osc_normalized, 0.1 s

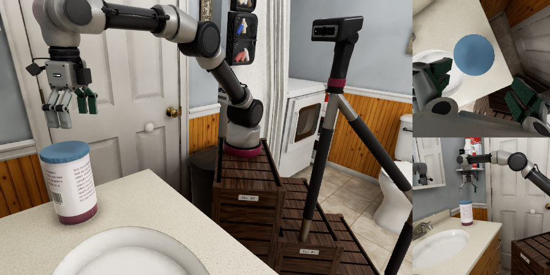R 733 425 275, 1 1 -100, 0 -100 -1, 112. Camera 356 990 477, 7 -92 -38, -100 -8 3

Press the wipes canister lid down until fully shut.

[-0.053, -0.054, 0.063, 0.000, 0.000, 0.000, -1.00]
